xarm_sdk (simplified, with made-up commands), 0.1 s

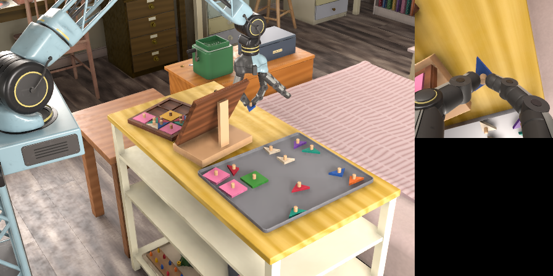R 818 173 103, 1 0 -100, 97 -26 1, 6, tips 0 -17 177, 30 126 156, 0 12 178, -30 126 156. Base. Camera -34 -1352 983, 35 79 -51, 90 -43 -4
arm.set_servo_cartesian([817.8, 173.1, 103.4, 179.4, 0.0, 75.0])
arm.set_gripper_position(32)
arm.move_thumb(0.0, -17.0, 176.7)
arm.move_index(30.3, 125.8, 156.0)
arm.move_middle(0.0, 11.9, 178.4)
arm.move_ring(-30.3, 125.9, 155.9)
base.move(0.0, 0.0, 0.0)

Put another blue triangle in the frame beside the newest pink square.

arm.set_servo_cartesian([779.0, 217.8, 107.5, 179.7, -0.1, 83.0])
arm.set_gripper_position(0)
arm.move_thumb(0.0, -10.6, 174.3)
arm.move_index(30.3, 127.6, 154.1)
arm.move_middle(0.0, 0.8, 173.7)
arm.move_ring(-30.3, 128.3, 153.2)
